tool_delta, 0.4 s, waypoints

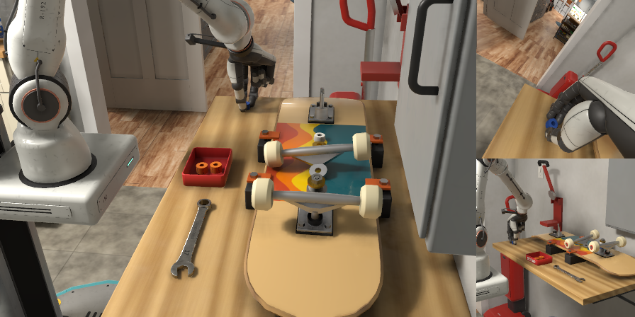R -4 551 1273, -1 100 1, 33 0 94, 15, tips 21 47 177, 34 83 178, 9 83 178, -14 58 85, -30 58 76. Base. Camera 573, -2 50 87, 100 4 0

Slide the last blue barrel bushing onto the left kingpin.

R497499466500500500486t502511496i499495499m500494498r500501496l500501497 B500500500
